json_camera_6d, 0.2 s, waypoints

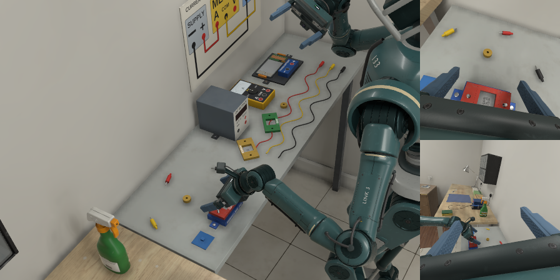R 220 -306 1430, -75 54 -39, -65 -71 26, 110. L 15 160 1525, -58 29 76, 49 -62 61, 110. Base. Camera 1214, -9 -73 -67
{"right": {"position": [0.220, -0.306, 1.430], "rotation": [0.138, -0.448, -0.883, -0.652, -0.712, 0.259], "gripper": 0.110}, "left": {"position": [0.015, 0.160, 1.525], "rotation": [-0.651, -0.726, -0.222, 0.490, -0.625, 0.608], "gripper": 0.110}, "base": [0.000, 0.000, 0.000]}

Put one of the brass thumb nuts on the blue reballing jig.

{"right": {"position": [0.219, -0.306, 1.430], "rotation": [0.138, -0.448, -0.883, -0.653, -0.712, 0.259], "gripper": 0.110}, "left": {"position": [-0.034, 0.150, 1.542], "rotation": [-0.706, -0.670, -0.228, 0.411, -0.651, 0.638], "gripper": 0.071}, "base": [0.000, 0.000, 0.000]}
